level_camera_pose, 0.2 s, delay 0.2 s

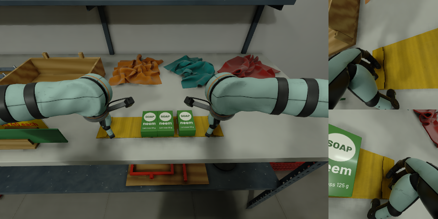R 151 394 302, -13 97 -20, 52 24 82, 31, tips 13 9 91, 13 69 91, 5 36 63. L -176 393 296, 13 97 -20, 56 -24 -80, 31, tips 13 -9 91, 13 -69 91, 5 -37 63. Base. Head 0 26. Camera 404, 0 70 71, 100 0 0
R538598325487597480552524582031t500500500i500500500m500500500 L456598324513597480556476420031t500500500i500500500m500500500 B500500500 E500500

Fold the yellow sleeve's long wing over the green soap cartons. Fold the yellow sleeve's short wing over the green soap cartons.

R539599325492597477531525592031i500501501 L454599323509597478536476410031
